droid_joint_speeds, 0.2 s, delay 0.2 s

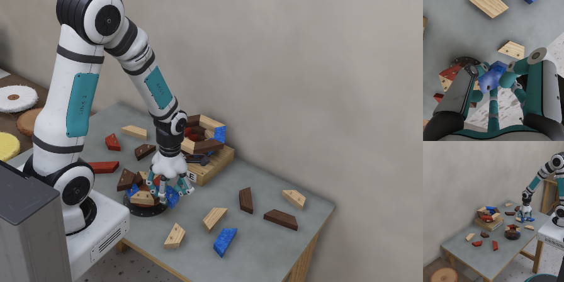R joints 9 12 140 -2 28 -167, 395 -57 131, 1 -2 -100, -93 35 -1, 45, tips 0 -26 153, 26 -8 108, 19 27 150, -19 27 150, -25 -9 108. Torso joints 756. Base. Camera -457 -633 1048, 72 38 -58, 52 -85 8

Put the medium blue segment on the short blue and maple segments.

[-0.59, -0.06, 0.12, 0.01, -0.08, 0.11, 0.81, 0.000, 0.000, 0.000, 0.000, 0.000, 0.000, 0.000, 0.000, 0.000, 0.000, 0.000, 0.000, 0.000, 0.000, 0.000, 0.000, 0.000, 0.000, 0.00]
